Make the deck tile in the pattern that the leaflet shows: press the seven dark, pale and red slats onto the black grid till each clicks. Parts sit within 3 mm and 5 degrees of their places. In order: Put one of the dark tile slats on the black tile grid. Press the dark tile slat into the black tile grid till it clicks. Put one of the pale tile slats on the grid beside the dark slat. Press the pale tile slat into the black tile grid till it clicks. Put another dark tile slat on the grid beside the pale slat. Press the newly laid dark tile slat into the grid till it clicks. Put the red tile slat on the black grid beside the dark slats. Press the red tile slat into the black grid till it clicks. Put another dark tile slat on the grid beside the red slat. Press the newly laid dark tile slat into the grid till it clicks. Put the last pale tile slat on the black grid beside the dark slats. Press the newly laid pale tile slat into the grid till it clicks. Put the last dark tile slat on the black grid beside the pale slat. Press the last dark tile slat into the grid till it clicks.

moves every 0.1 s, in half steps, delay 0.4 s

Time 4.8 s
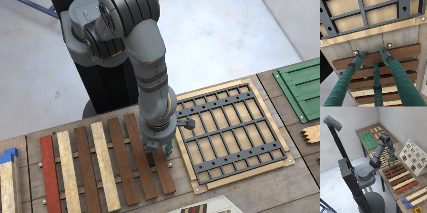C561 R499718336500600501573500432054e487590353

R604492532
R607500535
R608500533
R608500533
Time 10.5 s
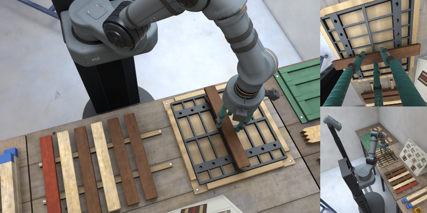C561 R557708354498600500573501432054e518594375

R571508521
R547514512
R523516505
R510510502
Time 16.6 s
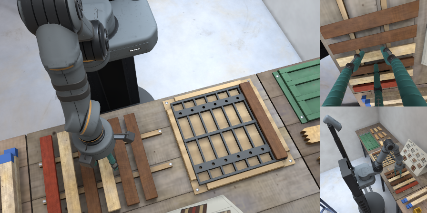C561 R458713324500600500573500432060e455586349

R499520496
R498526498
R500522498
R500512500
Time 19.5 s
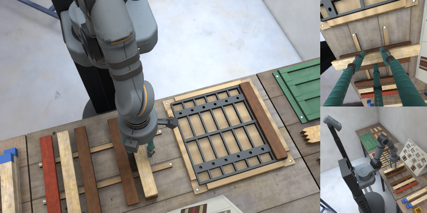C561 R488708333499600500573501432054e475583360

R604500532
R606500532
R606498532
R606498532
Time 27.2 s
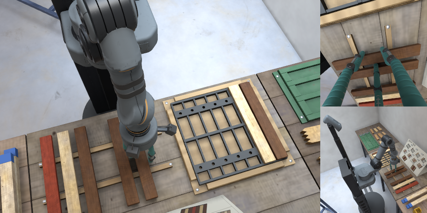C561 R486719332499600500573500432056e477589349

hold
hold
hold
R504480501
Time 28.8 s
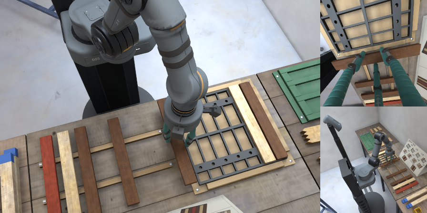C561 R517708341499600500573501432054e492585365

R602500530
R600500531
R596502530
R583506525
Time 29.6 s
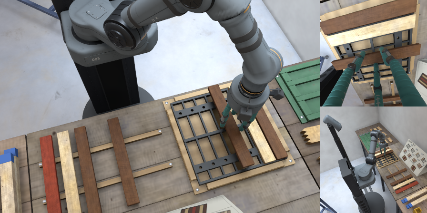C561 R560708355499600500573501432054e520595375

R500504500500500498500
hold
hold
R498502500
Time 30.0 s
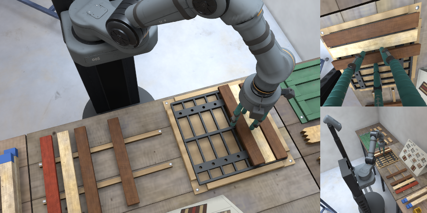C561 R568712357499600500573501432054e527601377

R498508500
R498512500
R498514500500502500510
R500510500500500500507
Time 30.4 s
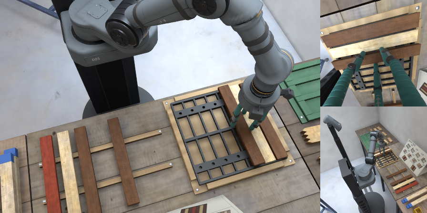C561 R568713357500600500573500432054e527601376

R500504500500500500500
hold
hold
hold
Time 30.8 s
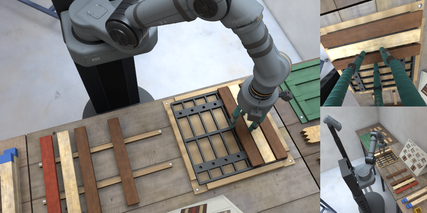C561 R567715357500600500573500431056e527602376

R498492500
R494486499500500500485
R477490493
R464500488
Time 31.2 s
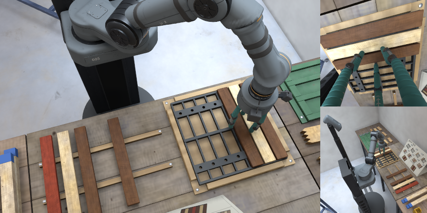C561 R567715357500600500573500431061e528602376

R471508490
R488516498
R500522502
R502526502
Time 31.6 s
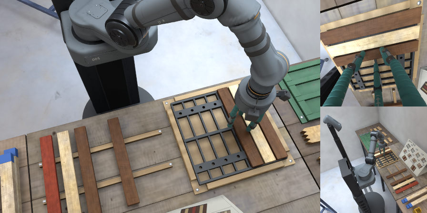C561 R564714356500600500573500431051e526600376

R502526500
hold
hold
R502506500499500504514
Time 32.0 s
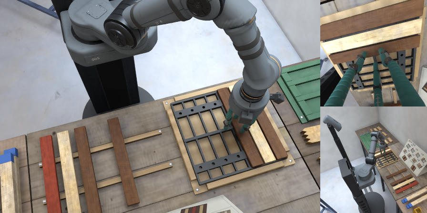C561 R561715355501600500573500431046e524600374

R496486499
R471468492
R438460483
R412472473
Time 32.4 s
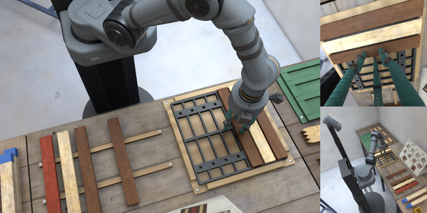C561 R561715355501600500573499431046e524600374

R400490469
R394498468
R392500467
R392500467
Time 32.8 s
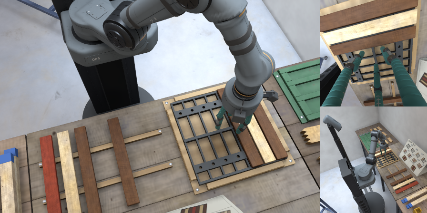C561 R553709352500600500573499431060e518595374

R392500467
R394500468
R394500470
R392500467
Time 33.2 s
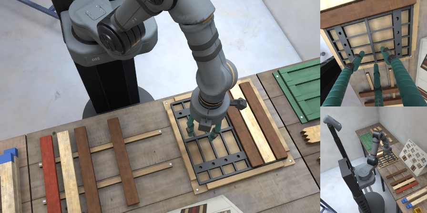C561 R530709345501600500573499431060e504588369

R392500467
R394500468
R394500468
R392502467500500502500
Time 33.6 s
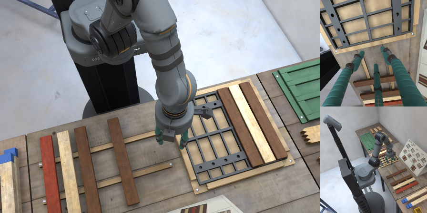C561 R506709338501600500573500431060e489585364

R392502467
R392500467
R392498467
R394500468
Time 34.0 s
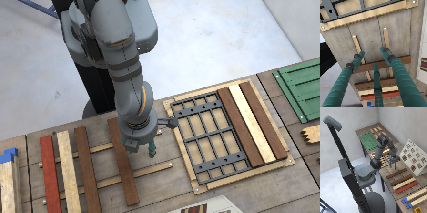C561 R483709331501600500573500431060e473583359

R392500467
R392500467
R394500468
R396502470
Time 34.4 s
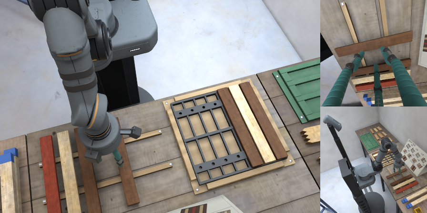C561 R460709324501600500573500432060e457583354

R398502470
R410508473
R429514477
R456522487
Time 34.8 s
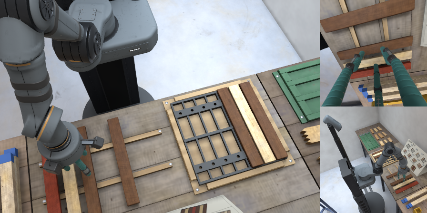C561 R437709317501600500573500432060e441585350

R481524494
R495514497
R500504500
hold
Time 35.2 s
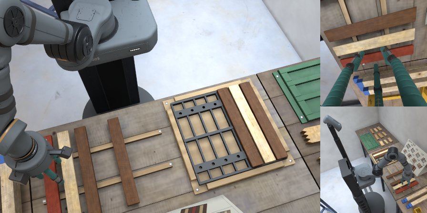C561 R419711312501600500573500432060e428589346

hold
R499504496500498500500
R499508494
R499514496
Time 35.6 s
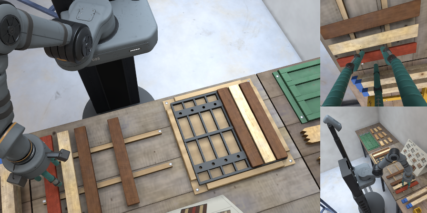C561 R417714312500600500573500431060e426591344

R500518500
R500518500
R500516500
R500510500
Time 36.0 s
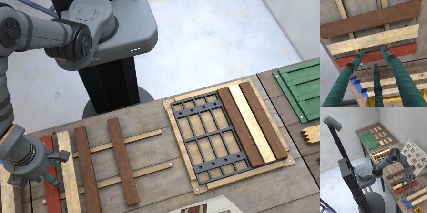C561 R417715311500600500573500432060e426591343

hold
hold
R500500500500500502483
hold
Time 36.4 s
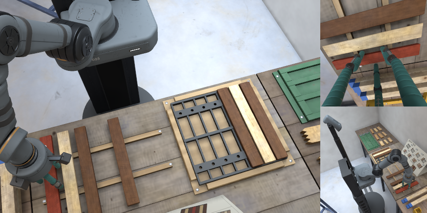C561 R417719311500600500573500432060e425593340

hold
hold
hold
hold
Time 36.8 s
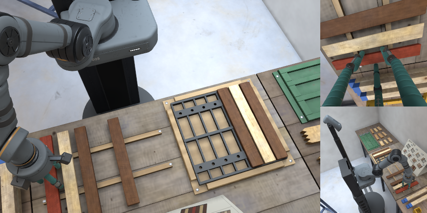C561 R417719311499600500573500432057e425594340

hold
hold
R504480501
R512458502
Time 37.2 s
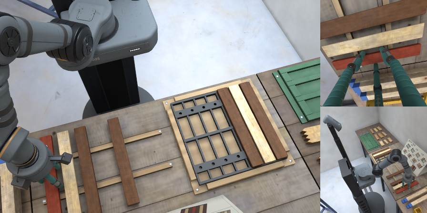C561 R417719311499600500573501432055e425594340

R538446512
R567450522
R588470527e552474533
R600490531e557484522
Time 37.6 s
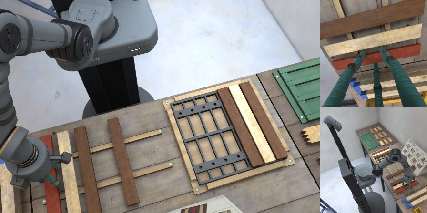C561 R418716311499600500573500432054e426593341

R600500531e562488515
R604500532e567490514
R606500532e568492516
R602500532500500498500e568496518
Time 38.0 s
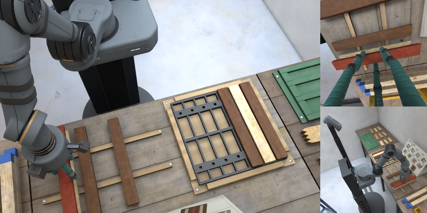C561 R433707316498600499573501432054e435586349

R602500532e566496518
R602500532
R604500532
R604500532
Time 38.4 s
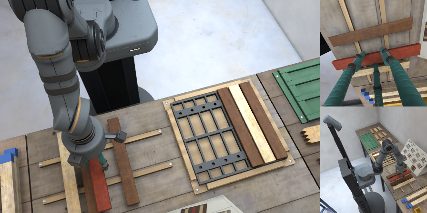C561 R456708323499600500573501432054e450583353

R602498532
R602498532
R604500532
R604500532
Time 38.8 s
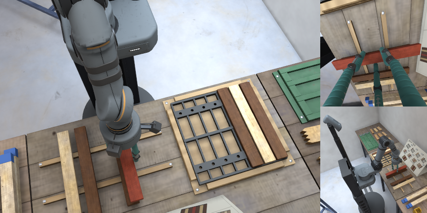C561 R478708329499600500573501432054e465583357

R604500532
R604498532
R604500532
R604500532
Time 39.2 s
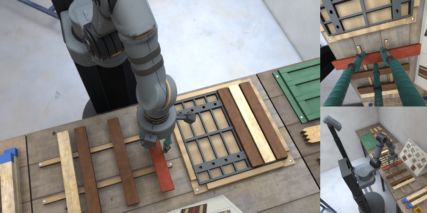C561 R503708337499600500573501432054e484584363

R604500532500500498500
R602498532
R600500531
R598502529
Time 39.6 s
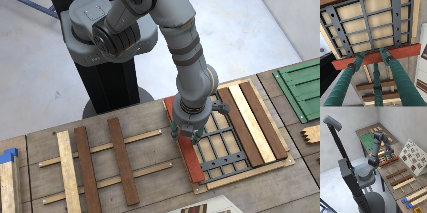C561 R523708343499600500573501432054e496586366

R585506524
R567512520
R538520512
R517522506
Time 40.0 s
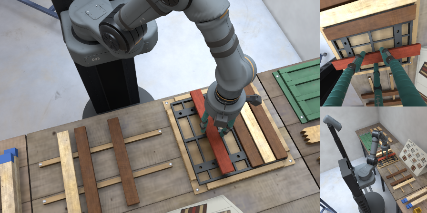C561 R545708350499600500573501432054e510590371

R504514499
hold
hold
hold
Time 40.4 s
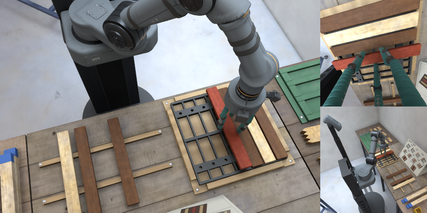C561 R557711354499600500573501432054e520596374

R500502502
R500506502
R500512502
R498514500500500500510
